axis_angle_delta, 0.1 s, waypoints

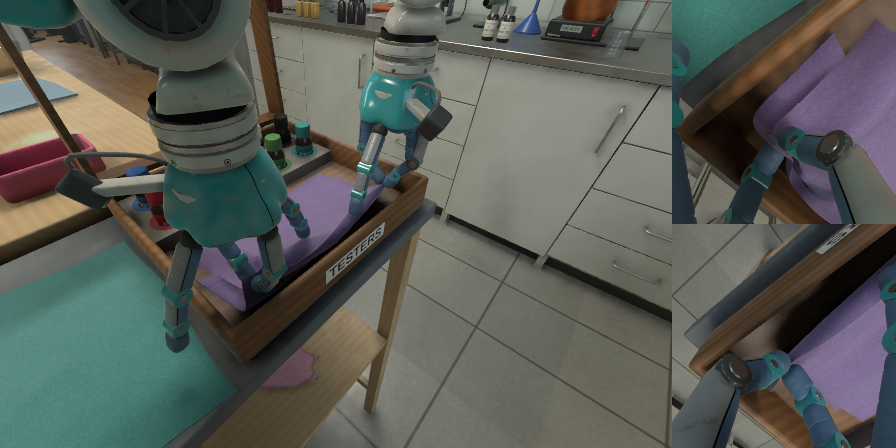R 407 -255 913, -1 2 -100, 89 45 1, 0, tips 0 -4 123, 75 0 122, 0 8 123, -75 0 122. L 342 -56 905, 0 1 -100, 89 45 1, 0, tips 0 4 123, 75 0 122, 0 -9 123, -75 0 122. Base. Head -29 41. Camera 150 -40 1123, 66 -36 -66, -48 -88 0

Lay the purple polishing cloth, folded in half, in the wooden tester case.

right position: 0.1 0.0 0.3; rotation: -0.34 -0.81 -0.47 0.9; gripper: 0.1; thumb: 0.0 0.2 -0.4; index: 1.4 0.0 -0.8; middle: 0.0 -0.9 -0.6; ring: -1.4 0.0 -0.7
left position: 0.0 0.0 0.3; rotation: -0.01 0.51 0.86 0.1; thumb: 0.0 -0.2 -0.4; index: 1.2 0.0 -0.6; middle: 0.0 1.0 -0.7; ring: -1.3 0.0 -0.7
base: -0.1 0.0 0.0
head: 1.0 0.0
